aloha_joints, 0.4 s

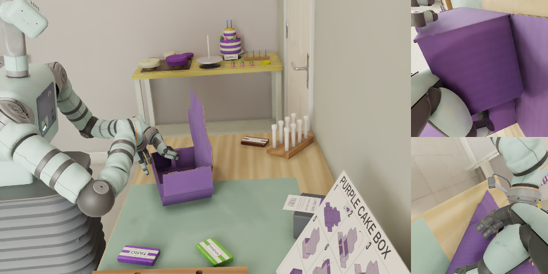R joints 53 35 -55 120 77 -78 7, 380 20 869, 23 2 -97, -5 100 1, 56, tips 13 5 105, 18 73 105, 3 74 105. L joints 16 33 -28 120 36 -47 -43, 492 118 845, 84 6 -54, -10 99 -5, 0, tips 14 -30 91, 16 -42 92, 5 -38 53. Torso joints 231. Base. Camera 552 -1316 1533, 2 92 -40, 100 -6 -8
[0.272, 0.582, -0.488, 2.086, 0.627, -0.819, -0.757, 0.00, 0.014, -0.030, 0.091, 0.016, -0.042, 0.092, 0.005, -0.038, 0.053, 0.930, 0.618, -0.965, 2.094, 1.349, -1.353, 0.128, 0.69, 0.013, 0.005, 0.105, 0.018, 0.073, 0.105, 0.003, 0.074, 0.105, 0.231, 0.000, 0.000, 0.000]

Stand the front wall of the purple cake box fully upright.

[0.270, 0.579, -0.491, 2.078, 0.617, -0.806, -0.766, 0.00, 0.017, -0.045, 0.083, 0.020, -0.027, 0.080, 0.005, -0.038, 0.053, 0.755, 0.865, -0.826, 2.228, 1.474, -1.178, -0.052, 0.70, 0.013, 0.005, 0.105, 0.018, 0.073, 0.105, 0.004, 0.074, 0.105, 0.231, 0.000, 0.000, 0.000]
